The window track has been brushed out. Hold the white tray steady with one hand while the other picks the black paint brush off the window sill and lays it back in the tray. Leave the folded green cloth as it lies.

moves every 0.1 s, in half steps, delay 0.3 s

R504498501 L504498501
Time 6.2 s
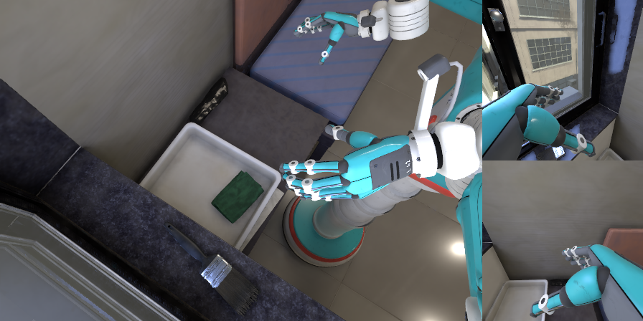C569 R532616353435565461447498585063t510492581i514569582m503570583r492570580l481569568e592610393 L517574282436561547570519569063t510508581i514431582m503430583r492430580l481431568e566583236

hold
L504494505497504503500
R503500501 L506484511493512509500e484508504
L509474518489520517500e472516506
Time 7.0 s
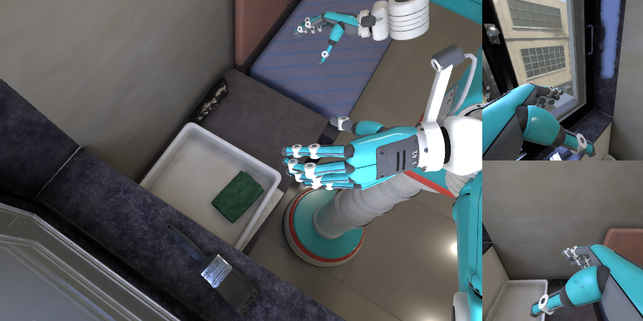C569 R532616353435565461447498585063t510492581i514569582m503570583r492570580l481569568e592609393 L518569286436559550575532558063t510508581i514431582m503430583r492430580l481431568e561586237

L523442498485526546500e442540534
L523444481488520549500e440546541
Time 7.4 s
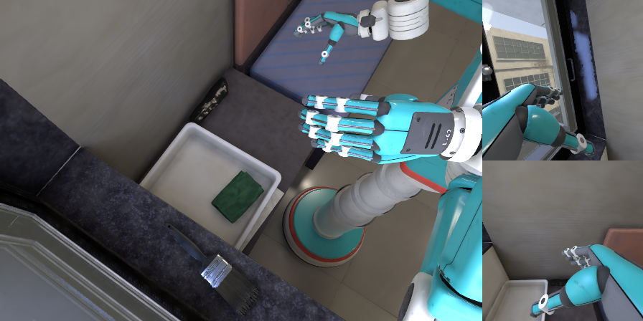C569 R532616353435565461447498585063t510492581i514569582m503570583r492570580l481569568e592610393 L522557288433547557572559536063t510508581i514431582m503430583r492430580l481431568e551593242

L497484427502496540500e450560567
L484508414505488532500e458562573
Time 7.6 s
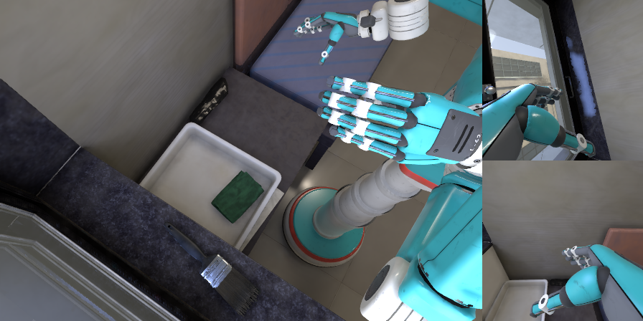C569 R532616353435565461447498585063t510492581i514569582m503570583r492570580l481569568e592610393 L523552285428536560562572531063t510508581i514431582m503430583r492430580l481431568e545598246

L470538407509480520500e465564581
L458570409511476507500e475562588
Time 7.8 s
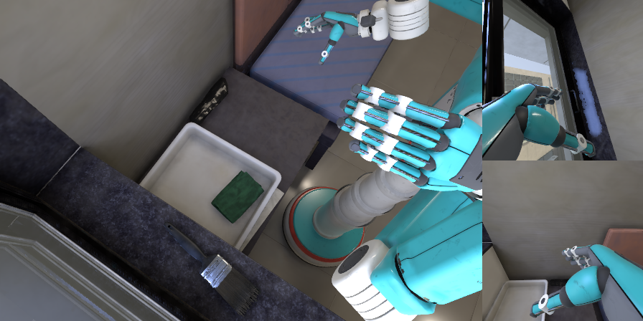C569 R532616353435565461447498585063t510492581i514569582m503570583r492570580l481569568e592610393 L523549277423524560550581531063t510508581i514431582m503430583r492430580l481431568e539604253

L447600419511474494500e486560590
L443630436508476480500e496558593
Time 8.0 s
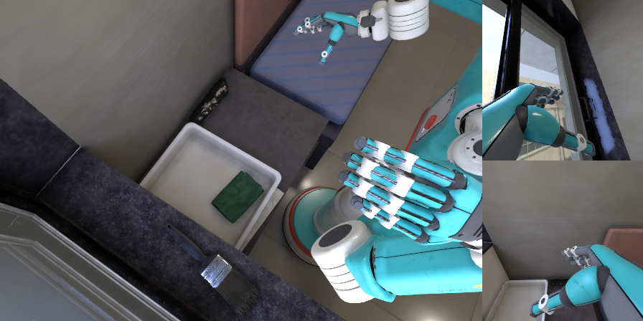C569 R532616353435565461447498585063t510492581i514569582m503570583r492570580l481569568e592610393 L519553267418516555541583537063t510508581i514431582m503430583r492430580l481431568e535610261

L446652458504480469500e506552592
L455666482501486461500e516546590
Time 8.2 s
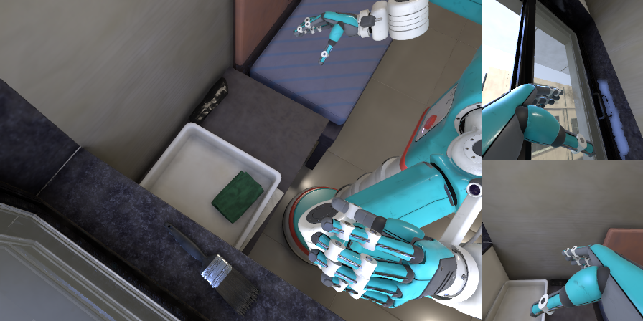C569 R532616353435565461447498585063t510492581i514569582m503570583r492570580l481569568e592610393 L513563258414514548538581545063t510508581i514431582m503430583r492430580l481431568e534616270

L465670504498494458500e523538585
L480666522495502457500e526532578
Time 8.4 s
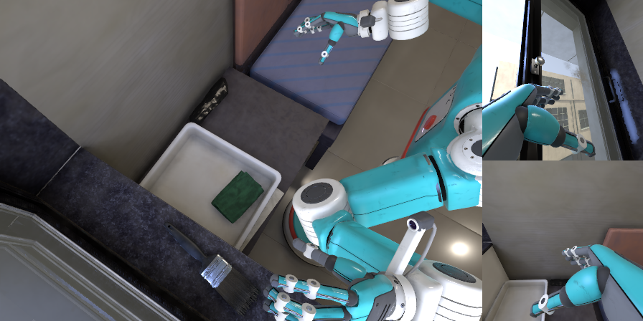C569 R532616353435565461447498585063t510492581i514569582m503570583r492570580l481569568e592610393 L507579253412523542543575549063t510508581i514431582m503430583r492430580l481431568e534622280

L494654536493506458500e530526570
L508638544495510462500e531520561
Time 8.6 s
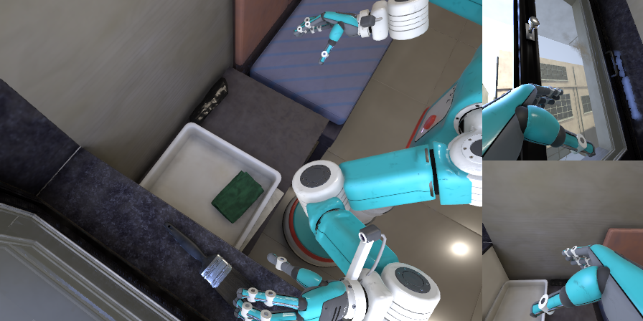C569 R532616353435565461447498585063t510492581i514569582m503570583r492570580l481569568e592610393 L503598253416536540553568551063t510508581i514431582m503430583r492430580l481431568e536626289

L515616546495512468500e527514552
L519590540495512474500e523508540
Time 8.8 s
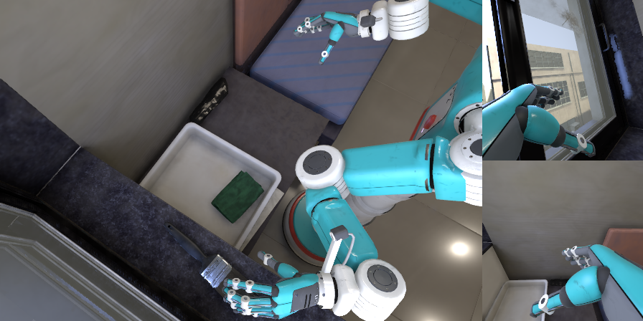C569 R532616353435565461447498585063t510492581i514569582m503570583r492570580l481569568e592610393 L501615256423549541564560548063t510508581i514431582m503430583r492430580l481431568e539629296

L518564532495510481500e520506531
L514540521497506486500e514502521
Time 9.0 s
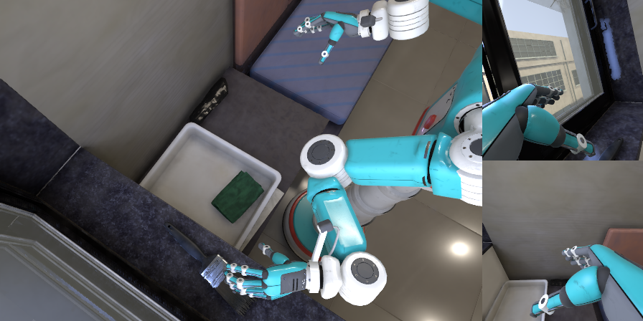C569 R532616353435565461447498585063t510492581i514569582m503570583r492570580l481569568e592610393 L503629261431558543573552544063t510508581i514431582m503430583r492430580l481431568e542631302

L508518510e506500511
hold
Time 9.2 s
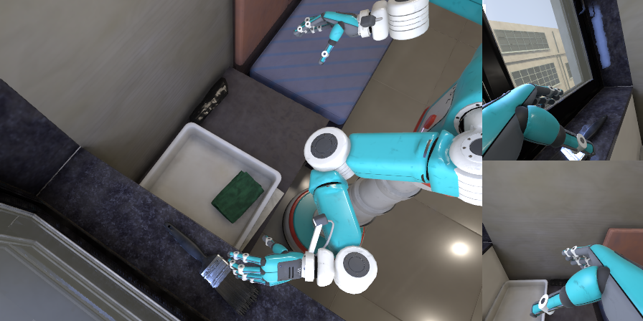C569 R532616353435565461447498585063t510492581i514569582m503570583r492570580l481569568e592610393 L504636265438564545578548541063t510508581i514431582m503430583r492430580l481431568e544631305

hold
hold
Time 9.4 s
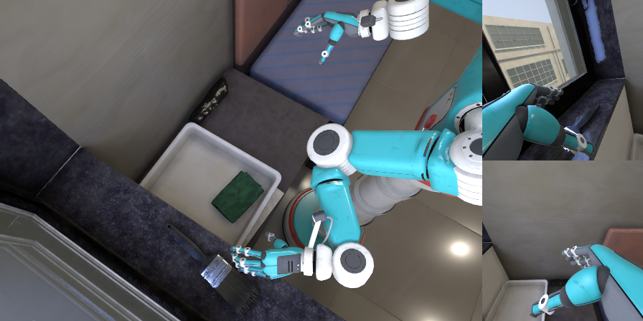C569 R532616353435565461447498585063t510492581i514569582m503570583r492570580l481569568e592610393 L505639266440566545580545540063t510508581i514431582m503430583r492430580l481431568e545632306

hold
hold
L506496500
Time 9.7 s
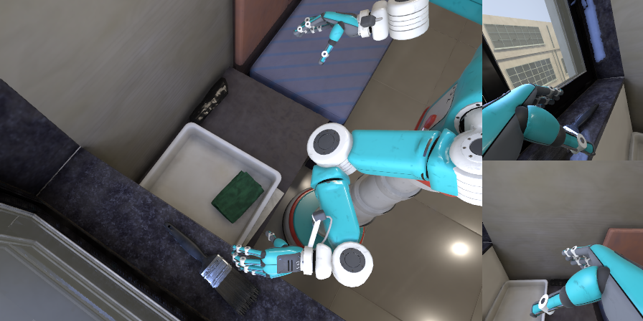C569 R532616353435565461447498585063t510492581i514569582m503570583r492570580l481569568e592610393 L505639266440566545580545540063t510508581i514431582m503430583r492430580l481431568e545632306

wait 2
Rt500501500i500499500m500499500r500499500l500499500
R504502499503496501500t500506502i500497501m500498500r500497500l500498501 L502500499
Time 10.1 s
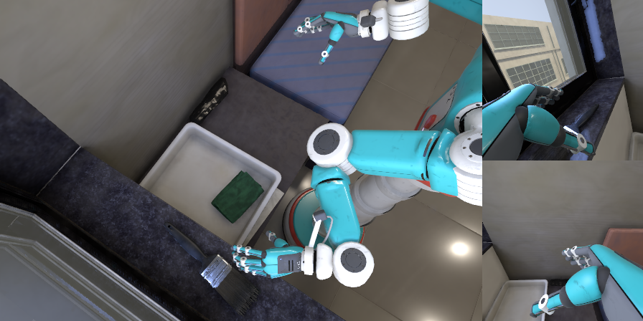C569 R532616353435565461447498585063t510492581i514569582m503570583r492570580l481569568e592610393 L505638266440566545580545540063t510508581i514431582m503430583r492430580l481431568e545632306

R501506497508490504500t501526503i500486503m500492501 L501500497501498497500e493490505
R501512496515484505500t500511502i500494501m500497500r500498500 L501502496502496495500e489484506
R497518492519478506500t500496499i500501500l500499501 L499504496502494493500
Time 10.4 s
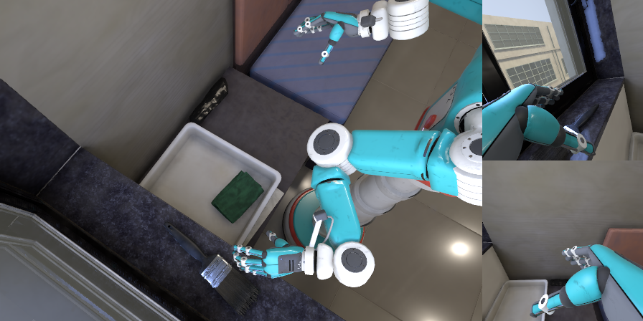C569 R532616353435565461447497585063t510493581i514569582m503569583r492570580l482568568e592610393 L505638266440566545580545540063t510508581i514431582m503430583r492430580l481431568e545632306

R497520491522474507500 L498504494502492493500e490484508
R497520492522472509500 L498504494502492493500
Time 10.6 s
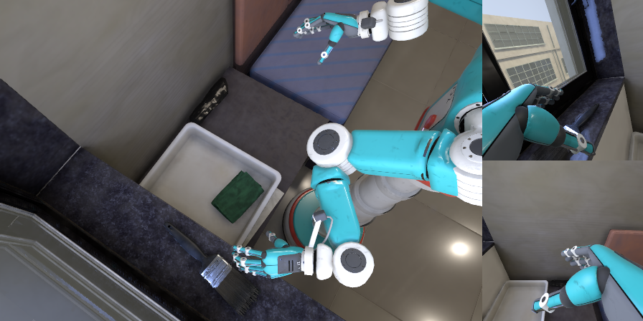C569 R532617352435565460443494582049t510505584i514562584m503566583r492567580l481567568e593610394 L505639266440567545580544541063t510508581i514431582m503430583r492430580l481431568e544630306

R497520492524472508500t500496499 L497506492502490493500e490482508
R497522492524472508500 L497506492501490491500e490480508
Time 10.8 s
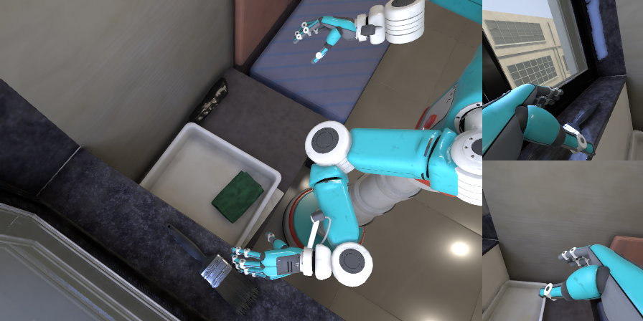C569 R531619351438567460436486576052t510503584i514564584m503566583r492567580l481567569e594611394 L505639266441568544580542543063t510508581i514431582m503430583r492430580l481431568e543629307

R497522491522472509500 L497504492501492491500e489480506
R497520491522470509500 L495504493502492493500e491482505
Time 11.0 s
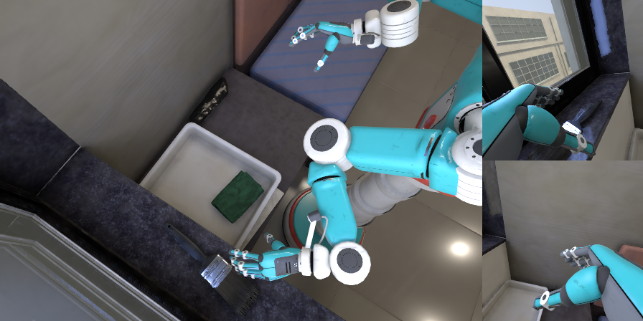C569 R531622351440568459429478567060t510496582i514567583m503566583r492567580l481566569e596612395 L504640265442569543580539546063t510508581i514431582m503430583r492430580l481431568e542627307

R495520491524472508500 L495506493504492492500e493484505
R497520491524472508500 L495506493504492492500e493484505
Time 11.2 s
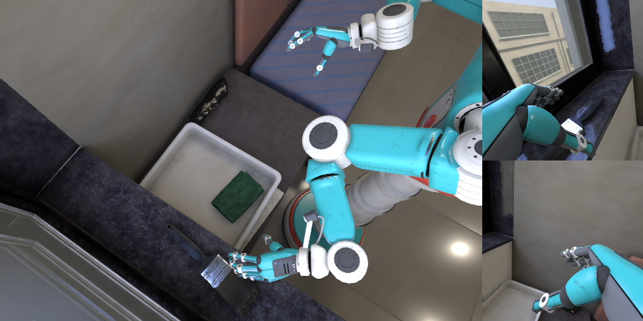C569 R530624350442570459424470557061t510496582i514567583m503566583r492567580l481566569e597612396 L503641264442571541579536549063t510508581i514431582m503430583r492430580l481431568e540625307

R497520491524472508500 L497506492501492491500e496486506
R497520492522472507500 L497506492501490491500
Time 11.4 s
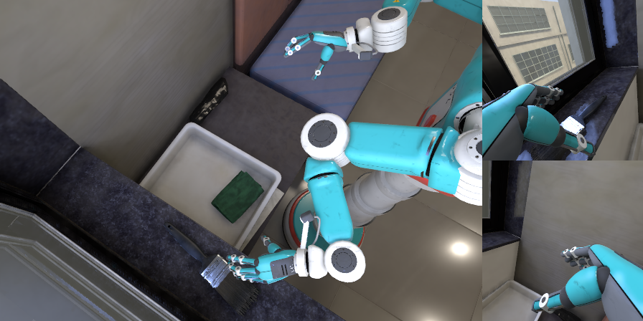C569 R529626349444572459419463546061t510496582i514567583m503566583r492567580l481566569e598612396 L503641263443572540579534552063t510508581i514431582m503430583r492430580l481431568e540624308

R497520492522472507500 L495506493502490493500
R497520491524472508500 L495506493500492494500
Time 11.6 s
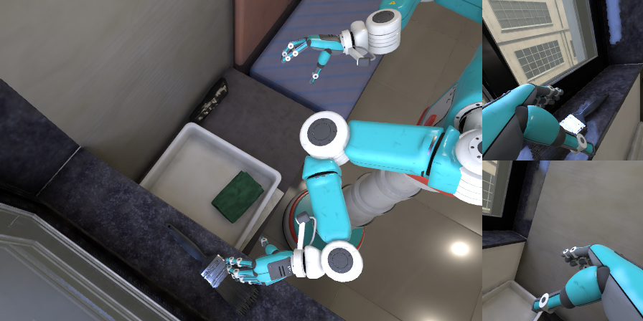C569 R529629348446574460416457534061t510496582i514567583m503566583r492567580l481566569e598612396 L502642262444573539578531554063t510508581i514431582m503430583r492430580l481431568e539622308

R497520491524470508500 L495504491500492494500
R497518491522470509500 L495504491502492493500
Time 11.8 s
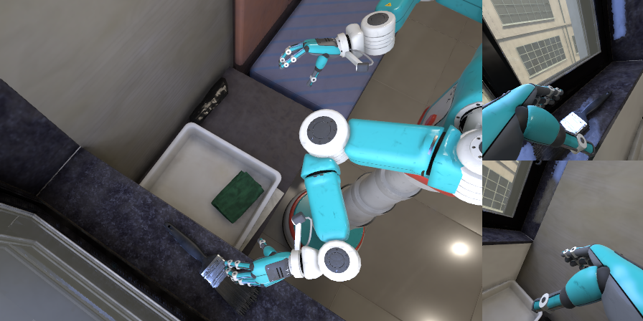C569 R528631347448576460415453522061t510496582i514567583m503566583r492567580l481566569e599612396 L501643261445575537577528557063t510508581i514431582m503430583r492430580l481431568e539622308

R497518491522472509500 L493506492501490491500
R497520491524472506500 L493506492501490491500
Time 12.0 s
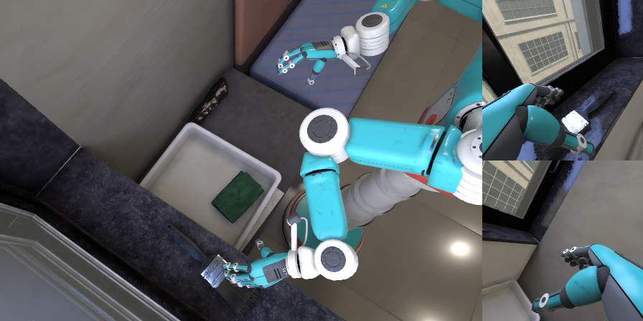C569 R527633346450578462415448508061t510496582i514567583m503566583r492567580l481566569e598611396 L501644261446576536576526559063t510508581i514431582m503430583r492430580l481431568e539621308

R497520491524472506500 L495506491502492493500
R497518491524472508500 L495506491500492494500
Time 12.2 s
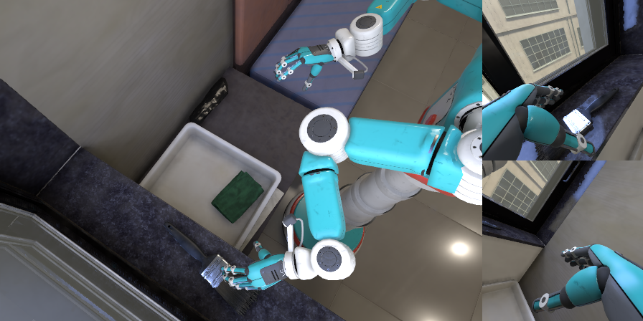C569 R527636345451579463416446494061t510496582i514567583m503566583r492567580l481566569e597611396 L500645260447577535575523562063t510508581i514431582m503430583r492430580l481431568e538621308

R497518491522472509500 L493506492499490492500
R497518492522472507500 L493506492501490491500
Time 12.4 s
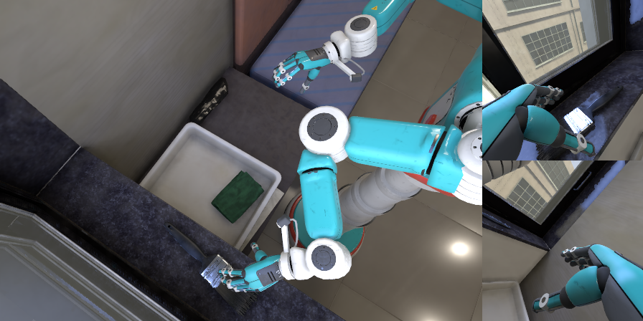C569 R526638344453581465419445481061t510496582i514567583m503566583r492567580l481566569e596609395 L499646259449579533573520565063t510508581i514431582m503430583r492430580l481431568e538620308

R497518492524472506500 L493506492502492493500
R499518492524472508500 L493506492500492494500
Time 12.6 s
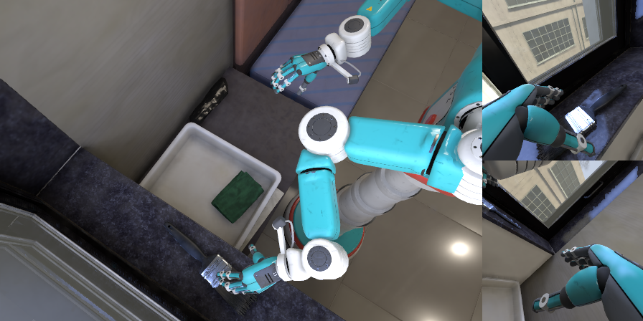C569 R525640343454582467424444467061t510496582i514567583m503566583r492567580l481566569e594608395 L498646258450580532572519567063t510508581i514431582m503430583r492430580l481431568e538620308

R498518490524472508500 L493506492499490492500
R498518490522472507500 L495506491499490492500
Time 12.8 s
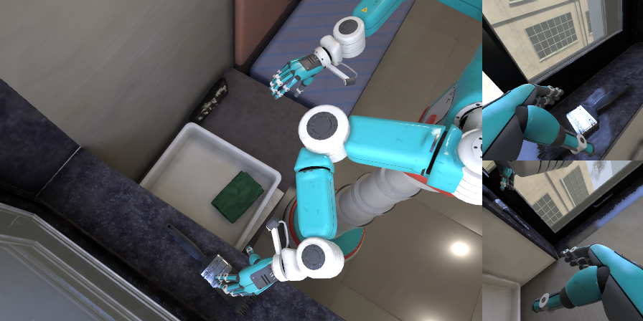C569 R525642343455584469429446455061t510496582i514567583m503566583r492567580l481566569e592606394 L497647257451582530570516570063t510508581i514431582m503430583r492430580l481431568e537619308

R497516492520474508500 L495504491500492494500
R500514494517478506500 L495504493501494496500
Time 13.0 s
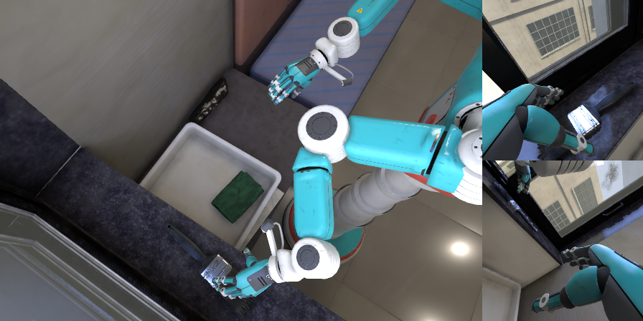C569 R524644342456585472436448443061t510496582i514567583m503566583r492567580l481566569e590605392 L495648256452583529568514572063t510508581i514431582m503430583r492430580l481431568e537619308

R501508496514484503500 L497502497501496496500
R503504497507490502500 L499500498
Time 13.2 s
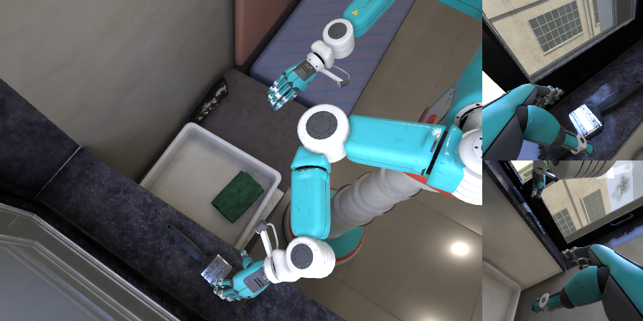C569 R524646341456586474444451433061t510496582i514567583m503566583r492567580l481566569e588604391 L495649255454585527566512574063t510508581i514431582m503430583r492430580l481431568e537618307

R504502499503496501500 L502500499500498500500
hold
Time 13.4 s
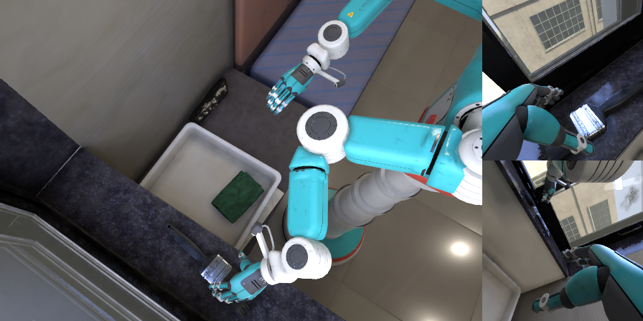C569 R523648340456587476450455426061t510496582i514567583m503566583r492567580l481566569e586603389 L494650254455585526565511576063t510508581i514431582m503430583r492430580l481431568e536618307

hold
hold
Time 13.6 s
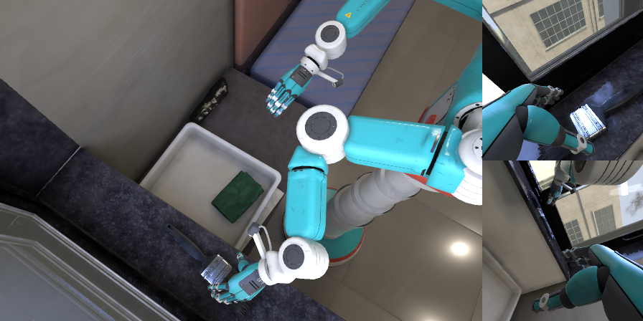C569 R523649340456587477452456424061t510496582i514567583m503566583r492567580l481566569e586603389 L493650254456586526564510576063t510508581i514431582m503430583r492430580l481431568e536618307

hold
R504498501
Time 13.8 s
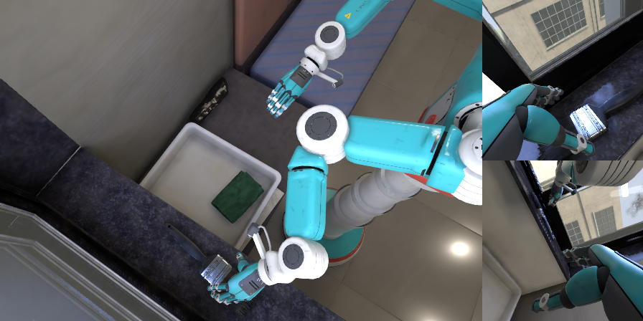C569 R523649340456587477452456424061t510496582i514567583m503566583r492567580l481566569e586603389 L493650254455586526564510576063t510508581i514431582m503430583r492430580l481431568e536618307

R506496500
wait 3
R504500501
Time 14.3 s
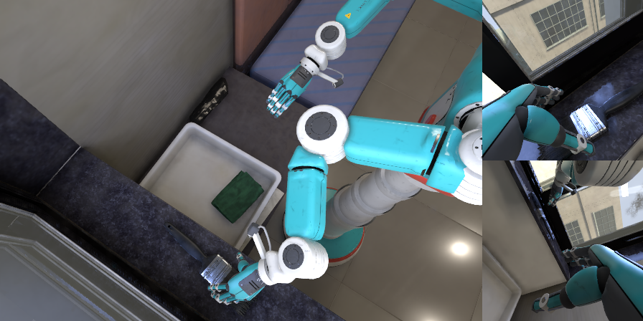C569 R523648340456587477452456424061t510496582i514567583m503566583r492567580l481566569e586603389 L493650254455586526564510576063t510508581i514431582m503430583r492430580l481431568e536618307

R504502501
R504504501e497508499 L504496501e496498501
R504506501 Le494498502
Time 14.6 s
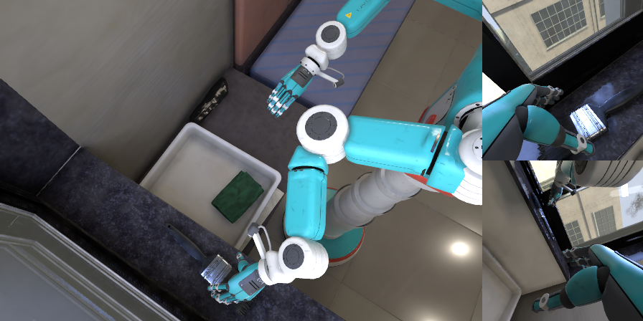C569 R523648340456587477452456424061t510496582i514567583m503566583r492567580l481566569e586603389 L493650254455586526564510576063t510508581i514431582m503430583r492430580l481431568e536618307

R504510501
R503512501e497514499 Le497506503
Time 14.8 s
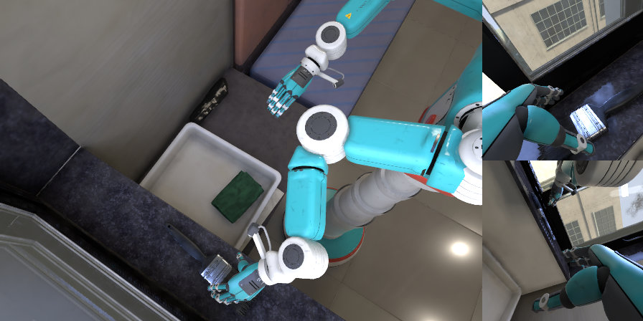C569 R524649340456587477452456424061t510496582i514567583m503566583r492567580l481566569e586604389 L493650254455586526564510576063t510508581i514431582m503430583r492430580l481431568e536618307

R503516501e497518499 Le497510503
R504518499e497520499 L502498499e495510504
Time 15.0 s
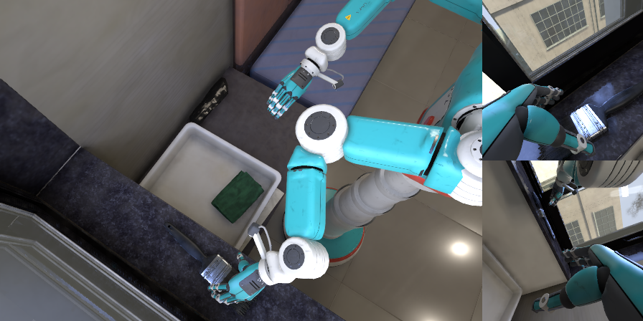C569 R524650340456587477452456424061t510496582i514567583m503566583r492567580l481566569e586605389 L493650254455586526564510576063t510508581i514431582m503430583r492430580l481431568e536618307

R504520499e497522499 L502496499e495508504
R504524501e497526499 Le495510504
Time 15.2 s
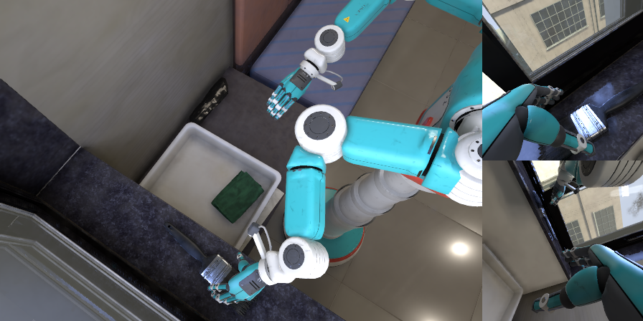C569 R523652340456587477452456424061t510496582i514567583m503566583r492567580l481566569e586607389 L493650254455586526564510576063t510508581i514431582m503430583r492430580l481431568e535619308

R504526501e497528499 Le495512504
R504528501e497530499 Le495514504
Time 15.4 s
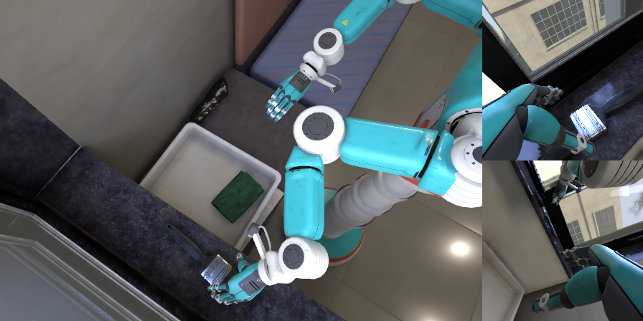C569 R523654340456587477452456424061t510496582i514567583m503566583r492567580l481566569e586609389 L493650254455586526564510576063t510508581i514431582m503430583r492430580l481431568e535620308

R503530501e496534499 Le495514504
R503532501e496536499 Le493514505
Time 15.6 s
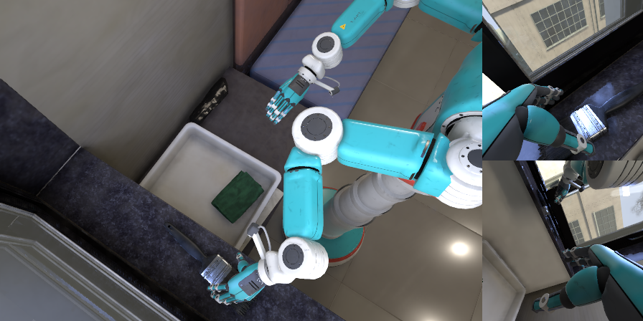C569 R524657340456587477452456424061t510496582i514567583m503566583r492567580l481566569e586612390 L493650254455586526564510576063t510508581i514431582m503430583r492430580l481431568e534621308

R504536501e496538501 Le493516505
R504536501e496538501 Le492518503
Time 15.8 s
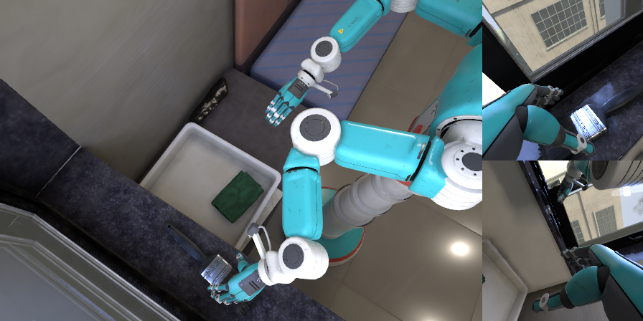C569 R523661340456587477452456424061t510496582i514567583m503566583r492567580l481566569e585615390 L493650254455586526564510576063t510508581i514431582m503430583r492430580l481431568e533623308

R504538501e496540499 L503496501e494518502
R504540501e496542499 Le494518502
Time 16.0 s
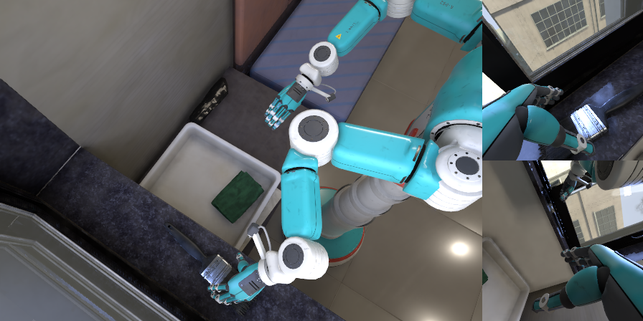C569 R523665340456587477452456424061t510496582i514567583m503566583r492567580l481566569e585619390 L493650254455586526564510576063t510508581i514431582m503430583r492430580l481431568e533624308

R504542501e496544499 Le494518502
R502544499e496546499 Le494520502
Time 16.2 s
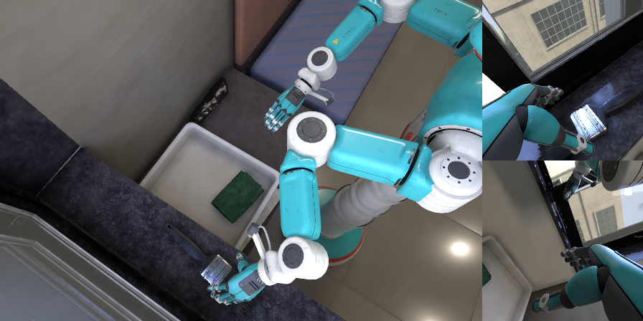C569 R524669340456587477452456424061t510496582i514567583m503566583r492567580l481566569e585624390 L493650254455586526564510576063t510508581i514431582m503430583r492430580l481431568e532626308

R502544499e496546499 Le494520500
R504544501e496546501 L503498501e494520500
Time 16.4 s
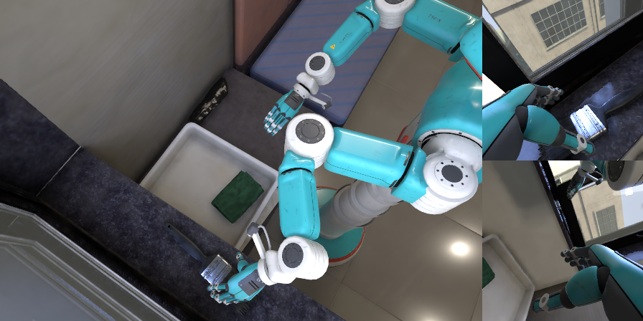C569 R524674340456587477452456424061t510496582i514567583m503566583r492567580l481566569e585628391 L493650254455586526564510576063t510508581i514431582m503430583r492430580l481431568e531628308

R504544501e496546501 Le496520499
R504546501e496548499 Le496520499
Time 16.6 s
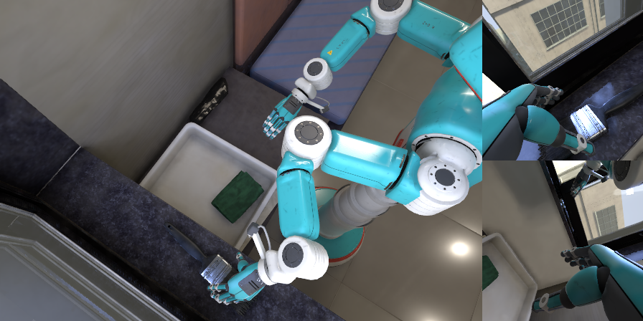C569 R523679340456587477452456424061t510496582i514567583m503566583r492567580l481566569e585633391 L493650254455586526564510576063t510508581i514431582m503430583r492430580l481431568e530630308

R504542499e496544499 Le496518499
R503538501e496540501 Le496518499
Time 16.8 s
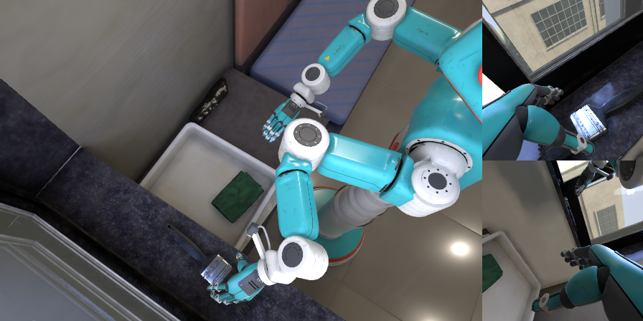C569 R524684340456587477452456424061t510496582i514567583m503566583r492567580l481566569e584638391 L493650254455586526564510576063t510508581i514431582m503430583r492430580l481431568e530632308

R503538501e494540502 Le497520497
R504542501e494544502 Le497522497
